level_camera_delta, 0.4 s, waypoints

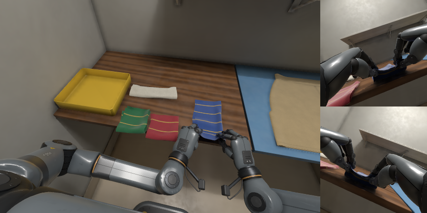R 235 505 264, -22 59 78, 12 -77 62, 0, tips 15 37 124, 24 51 125, 6 50 124, -14 43 56. L 150 503 282, 52 58 62, -9 77 -64, 0, tips 15 -40 125, 24 -53 125, 6 -51 126, -14 -43 56. Base. Head 11 50. Camera 547, 0 77 64, 100 0 0

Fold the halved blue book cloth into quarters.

R505474525474501505500t504523491i499486494m500491495r500499501 L505474523474502506501t504474490i499513495m500513493r500500500 B500500500
